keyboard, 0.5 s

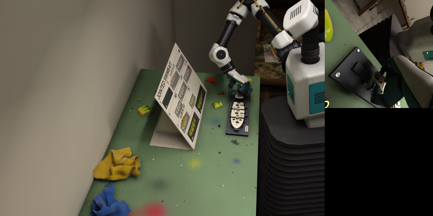R 295 1185 1528, -7 93 -37, 98 0 -20, 16, tips 17 24 106, 18 66 108, 6 43 68, -10 41 60, -22 40 54. Base. Camera 1226, -3 63 78, 100 5 0

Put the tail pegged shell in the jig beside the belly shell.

> d1 f3 k1 x3
